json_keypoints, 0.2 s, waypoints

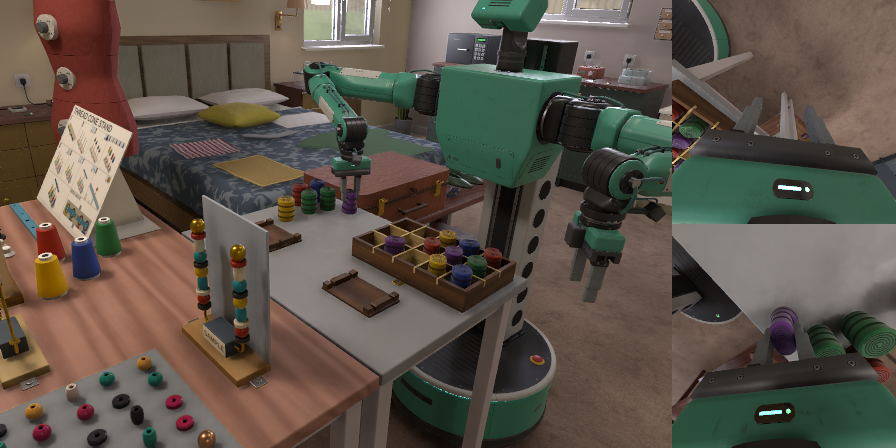R 377 -272 54, -1 0 -100, 93 -36 -1, 29. L 486 495 150, 0 0 -100, 72 70 0, 63. Base. Camera 1320 802 591, -58 -70 -41, -78 63 4
{"right": {"points": [378.4, -271.7, 173.6, 354.3, -262.6, 53.8, 400.3, -280.4, 53.4]}, "left": {"points": [486.4, 495.5, 269.9, 516.2, 524.2, 149.9, 456.7, 466.7, 150.0]}, "base": [0.0, 0.0, 0.000]}

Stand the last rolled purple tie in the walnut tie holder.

{"right": {"points": [378.9, -261.7, 204.7, 352.4, -250.8, 84.9, 403.9, -271.2, 84.5]}, "left": {"points": [486.0, 495.5, 270.2, 515.8, 524.1, 150.2, 456.3, 466.6, 150.2]}, "base": [0.0, 0.2, 0.000]}
